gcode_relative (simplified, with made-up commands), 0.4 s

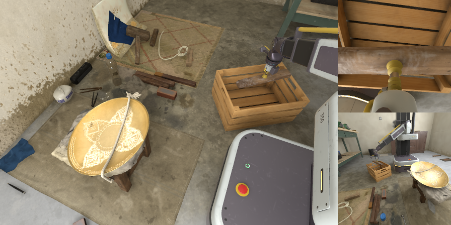R 220 -552 266, 0 0 -100, -61 -79 0, 0. Camera 362 324 1023, 24 -52 -82, -92 -40 -2

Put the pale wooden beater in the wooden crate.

G91 G1 X0.0 Y0.0 Z-34.7
